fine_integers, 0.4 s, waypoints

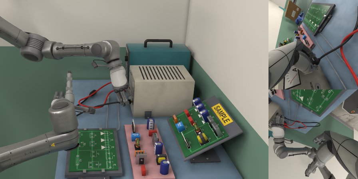R 516 19 225, 6 88 47, -26 47 -84, 104, tips 9 -10 133, 25 112 135, 7 113 135, -11 113 131. L 743 218 67, 39 17 -91, -4 98 17, 15, tips 16 -34 135, 26 -65 136, 7 -64 135, -11 -47 60. Base. Camera 604 -1140 723, 12 91 -40, 99 -11 4
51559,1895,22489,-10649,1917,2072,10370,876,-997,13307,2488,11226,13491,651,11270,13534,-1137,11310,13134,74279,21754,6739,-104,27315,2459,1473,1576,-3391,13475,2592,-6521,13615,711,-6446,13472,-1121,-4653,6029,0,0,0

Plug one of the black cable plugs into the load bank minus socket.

51615,1884,22457,-10657,1926,2076,10370,877,-993,13308,2491,11221,13493,655,11266,13535,-1140,11305,13136,75797,21787,6830,-81,27206,2438,88,2576,-8991,9875,2003,-3426,12089,552,-3870,11996,-1117,-4599,6020,-10,-41,-3
